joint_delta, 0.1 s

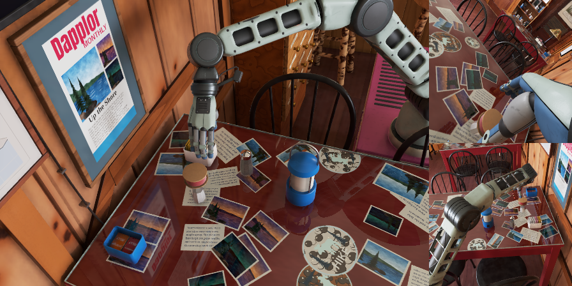R joints 57 36 11 60 28 69 -71, 810 -601 983, 0 -1 -100, 97 25 0, 81, tips 13 -10 103, 18 87 105, 3 89 105, -10 90 102, -23 85 87. Camera 1398 -276 1649, -62 -33 -71, -39 92 -9

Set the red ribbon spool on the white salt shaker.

R505486502520502497496500t500500500i500502499m500500500r500500500l500502499
